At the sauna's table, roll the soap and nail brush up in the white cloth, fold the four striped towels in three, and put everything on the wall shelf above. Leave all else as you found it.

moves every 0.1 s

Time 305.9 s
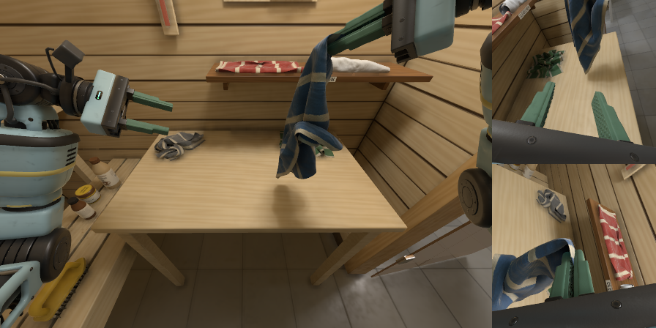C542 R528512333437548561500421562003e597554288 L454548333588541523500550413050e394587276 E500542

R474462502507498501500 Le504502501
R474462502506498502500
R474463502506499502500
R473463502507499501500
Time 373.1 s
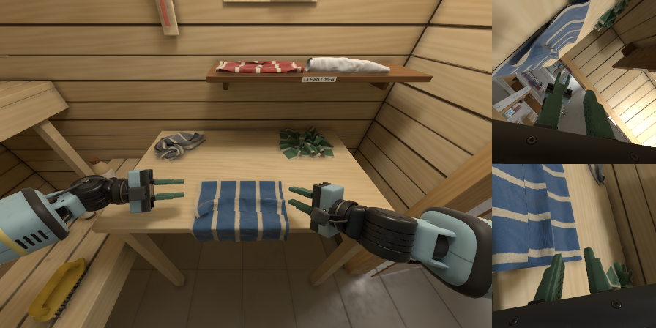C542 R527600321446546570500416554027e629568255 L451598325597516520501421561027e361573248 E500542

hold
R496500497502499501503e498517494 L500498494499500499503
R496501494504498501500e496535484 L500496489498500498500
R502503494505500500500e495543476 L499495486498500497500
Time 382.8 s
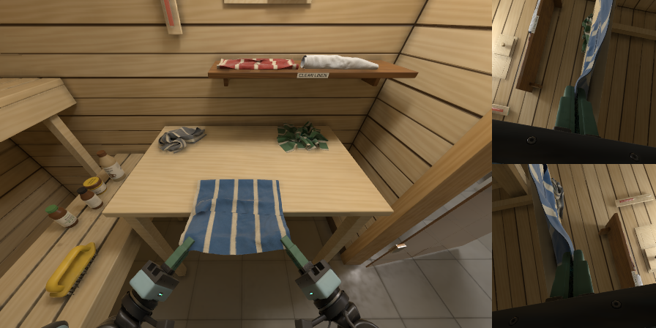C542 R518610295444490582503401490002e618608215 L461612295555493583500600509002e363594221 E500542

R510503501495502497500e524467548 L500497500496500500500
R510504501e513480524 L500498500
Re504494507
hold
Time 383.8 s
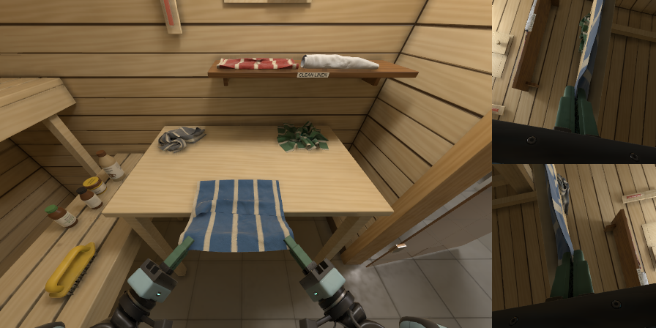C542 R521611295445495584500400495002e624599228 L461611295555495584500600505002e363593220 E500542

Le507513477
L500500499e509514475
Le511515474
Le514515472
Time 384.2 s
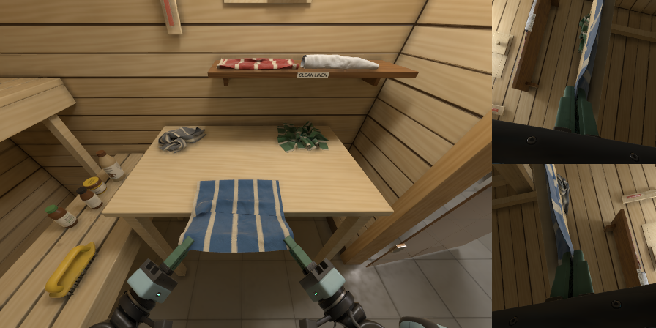C542 R521611295445495584500400495002e624599228 L461611295555495584500600505002e367599209 E500542

Le517516472
Le519516471
Le521516472
Le522515474
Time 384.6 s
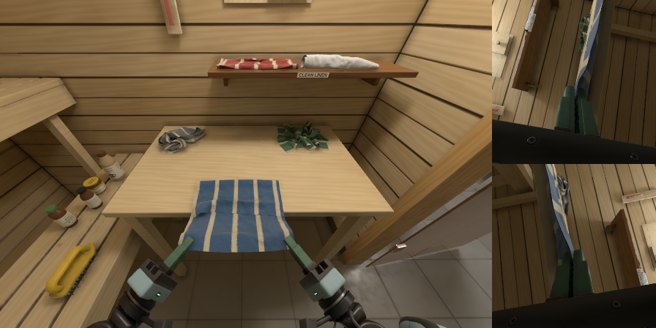C542 R521611295445495584500400495002e624599228 L461611295555495584500600505002e375606197 E500542

Le522513477
Le519511482
Le515508486
Le511505490
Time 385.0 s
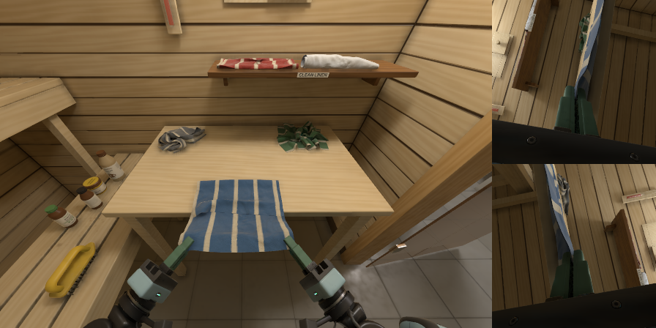C542 R521611295445495584500400495002e624599228 L461611295555496584500600505002e383611189 E500542

hold
L500500500
hold
hold
hold
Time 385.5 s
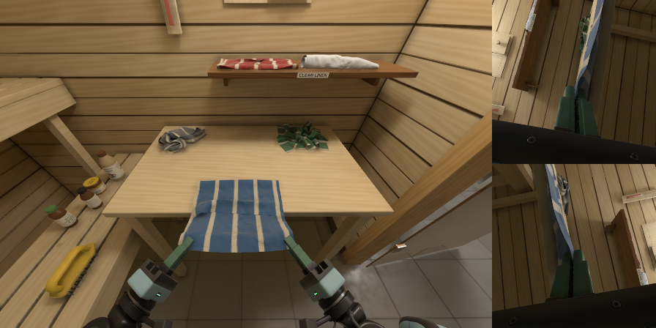C542 R521611295445495584500400495002e624599228 L461611295555496584500600505002e384611188 E500542

Re499504494
Re498506488
Re497506487
hold
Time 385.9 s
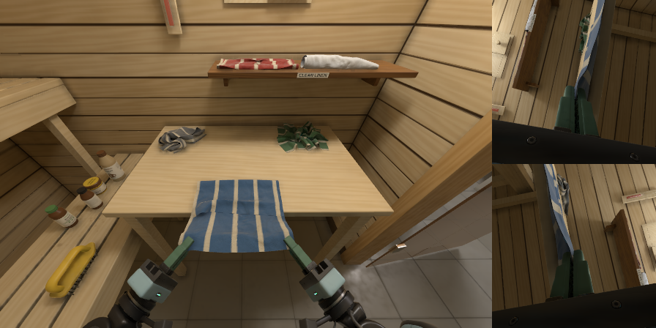C542 R521611295445495584500400495002e623601224 L461611295555496584500600505002e384611188 E500542

hold
hold
R500501497500497500500 L499501497500501500500
R500503494501494499500 L498502494501503500500
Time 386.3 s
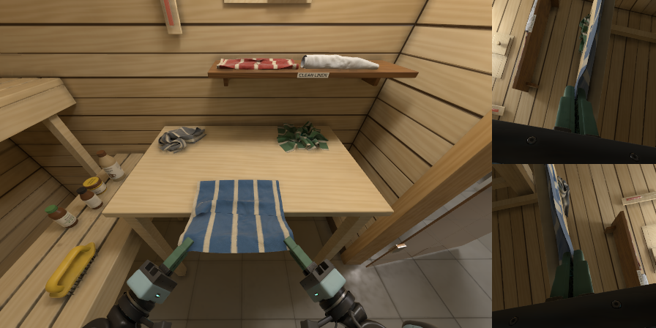C542 R521611294443495582500400494002e623600223 L461611294556495583500600506002e385611187 E500542

R500503493502490499500 L497502492502505500500
R499502493502487499500 L496502492503506500500
R499502495501487499500 L496502495502506501500e507501491
R499501498500488499500 L497501499500506501500e490496505
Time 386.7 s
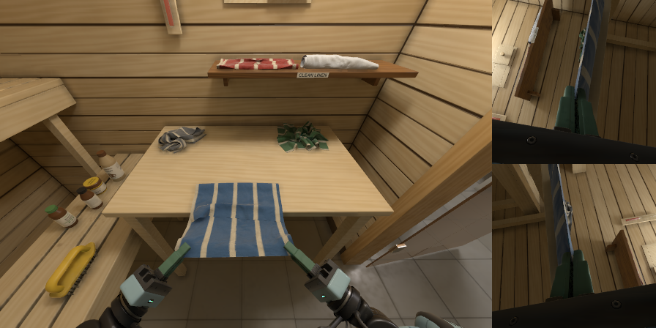C542 R520612291429494571500400492002e627595224 L460612291563493578500600509002e391612180 E500542

R499498505496489499500 L499497505496505500500
R500495511493490500500 L501494512493505500500
R500491517492490500500 L501491517492505500500
R499489521492490500500 L500490521492504500500
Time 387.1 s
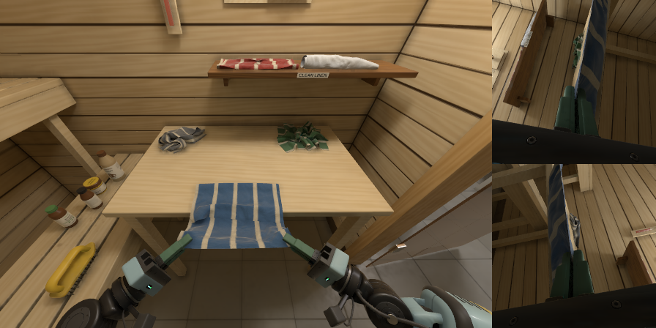C542 R520610297419500559500400501002e630590229 L461609296569500573501600500002e374605196 E500542

R499487523491491500500 L500489522491504500500
R500488523491492500500 L500489522491504500500
R501490520489495500500 L499490519489503501500
R501492517487498500500 L498493517487501501500
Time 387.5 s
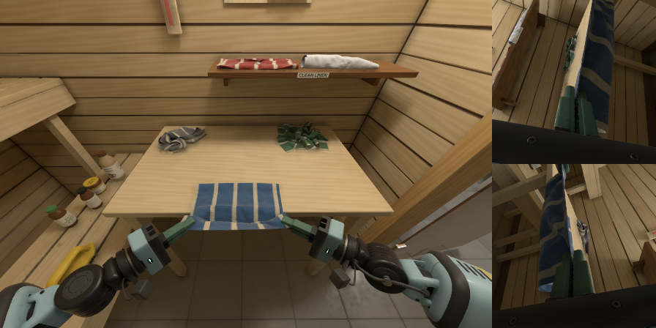C542 R519606305414508550499401516002e631584237 L461605305572510568500599485002e361589221 E500542

R500492513488499501500 L497495514487500501500
R500493511489499501500e497506502 L497496512489499500500
R501494510490500500500 L498496510490499500500
R501496509490501500500 L498496509490500501500
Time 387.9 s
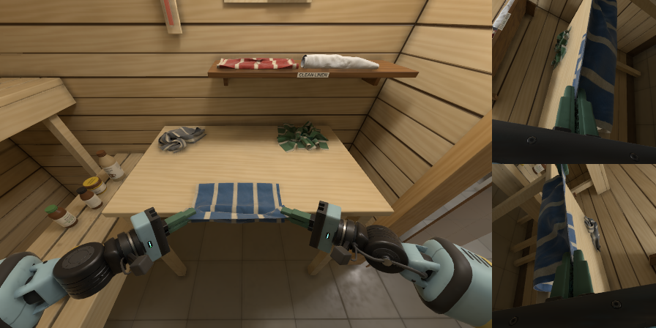C542 R519603310413516547499405531002e629586238 L461603310572520566501595470002e357578233 E500542

R501496509492501500500 L498496508491500501500
R501496507493500501500 L497498508492499501500
R501496506493500501500 L497498507493499500500
R500496506493500500500 L497498507493500500500
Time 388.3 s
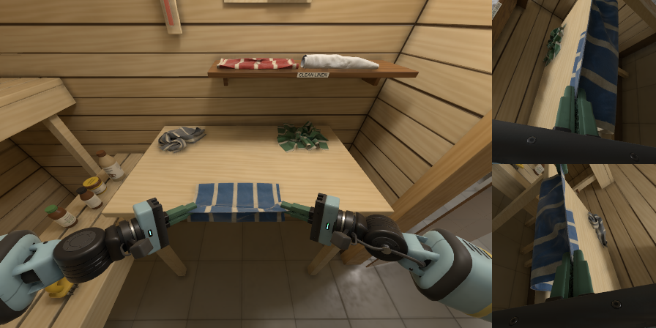C542 R519602313413520546500408540002e628587240 L461601312572527564500592461002e356567241 E500542

R500496506493500500500 L497498507493500501500
R500496507493500500500 L497497508492499501500
R500496506493500500500 L497497508492499501500
R500497504 L496499505495499501500
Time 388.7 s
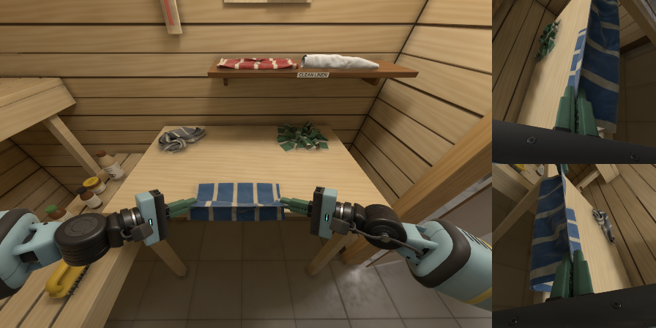C542 R519601316414525544500413550002e627587243 L461600316572534560500587451002e357554249 E500542

L497500502
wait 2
R501499500
hold
R501499500499500500500 L498500501500500499500
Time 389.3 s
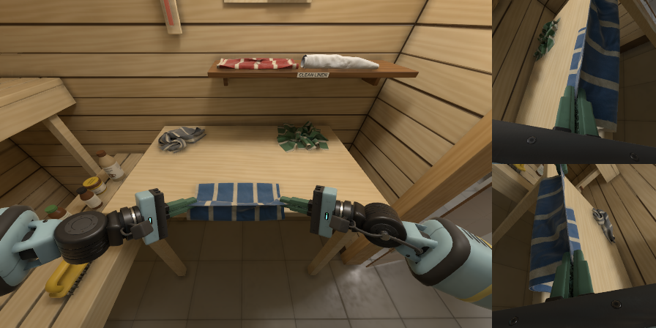C542 R519600316414526543500414550002e627587244 L461600316572535560500587450002e358552250 E500542

R500499500497501500500 L499500502499502498500
R498499501495502499500 L500500503497505496500
R497498503492504498500 L501500504496509493500
R498498504489505497500 L501500504495511492500
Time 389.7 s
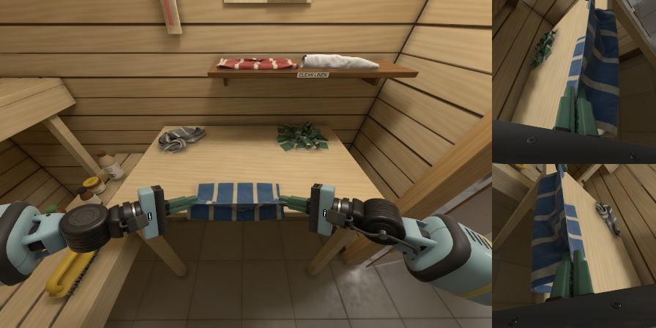C542 R518600317416532544500419558002e626587245 L462600317580532551501584446002e358555249 E500542

R499498505488505496500 L500501505492510494500e501514499
R500499505488505496500 L500500505490507496500e503506504
R500500504487504496500 L500502506487502499500e504491510
R501500504487503496500 L500501506485499502500e505476515
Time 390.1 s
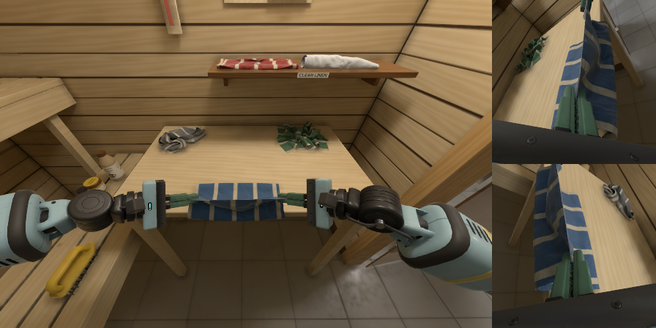C542 R518600319422545542499431572002e623588250 L462600319585535539500574433002e359557251 E500542

R501500505487503496500 L499500506484498504500e507473516
R500500506486503496500 L498500506484497504500e507474514
R501500506486503495500 L498500506484497503500
R501501505486503495500 L499501506484497503500
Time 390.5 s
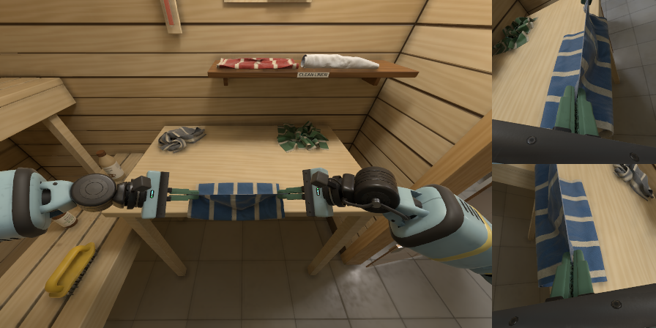C542 R519600321427558535499447585002e620586256 L461600322582548532500557418002e362546257 E500542

R501500506486503496500 L499500506484497503500e509485512
R501501506486503496500 L499500505484497504500e508489511
R501501506486503496500 L499500506484498504500e508492511
R500501506486502496500 L499501506484498505500e508494512
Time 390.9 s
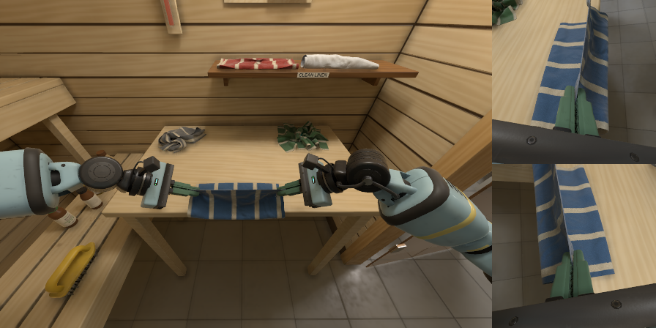C542 R519600324432569525500466594002e616584264 L461601324578559522500535406002e365541262 E500542

R501502507486501496500 L499502506484498505500e510496513
R501504506485501496500 L499504506485499506500
R501505506485500496500 L499504506485499507500
R501505506485500496500 L498505507485499508500e515494516
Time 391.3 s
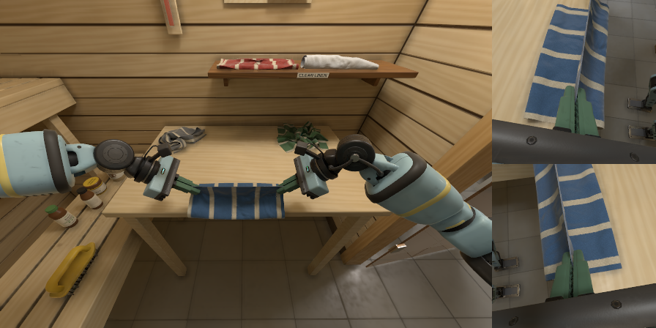C542 R519602327437577509499487599002e610581271 L460602327571570509500513401002e371538268 E500542

R501505506485500495500 L498505507485499507500e515500516
R500505507485501496500 L499506506485499507500
R500505507485501496500 L499506507485500506500
R501506506485500497500 L499506507485500506500
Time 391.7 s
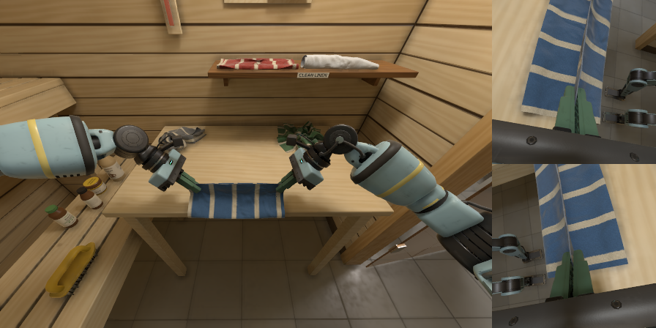C542 R520605330442581492500510600002e603579278 L460605330564577493500491400002e378538276 E500542

R501507507485499498500 L499506507485500505500e521509518
R500508507484499499500 L499507507485501504500e521515518
R500509507484500499500 L499509507484501503500
R500509508484500499500 L499509508484501503500
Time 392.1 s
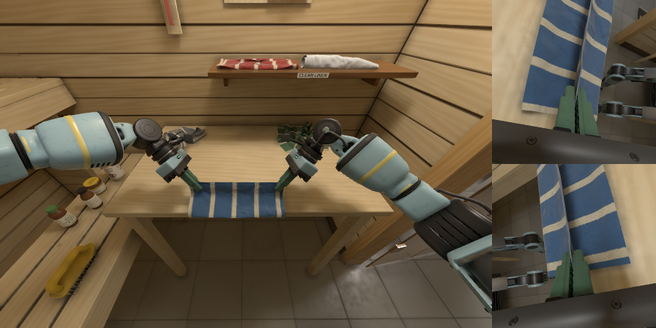C542 R520608333444578473500533594002e594578284 L459608333559576474500468405002e388543283 E500542

R500512508484499499500 L499511508484501503500e529523519
R500510508485499499500 L500510508485501503500e530525517
R500509506488500499500 L499510506488501503500e526521512
R500506504492500499500 L500506504492501502500
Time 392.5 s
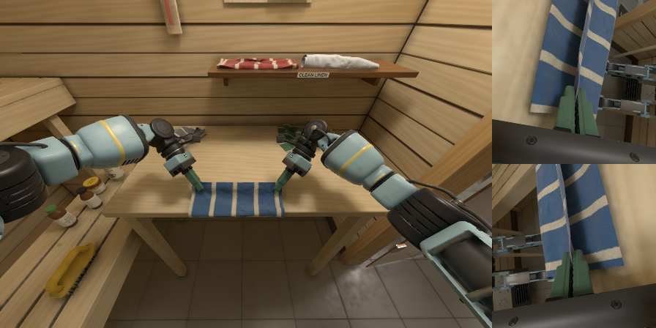C542 R520612336445572457500551586002e583576289 L459612336555572458500449414002e400551290 E500542

R500504501496500499500 L500503502495500501500
hold
hold
hold
hold
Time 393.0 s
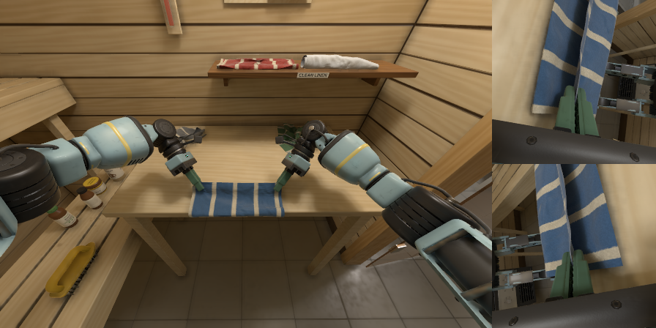C542 R520613336446571456500553585002e580576290 L459613337555571456501447415002e403553291 E500542

R500503499496500500500 L501503498497501500500
R500505498492500500500 L502506496493501500500
hold
R499501500 L501502499498501500500
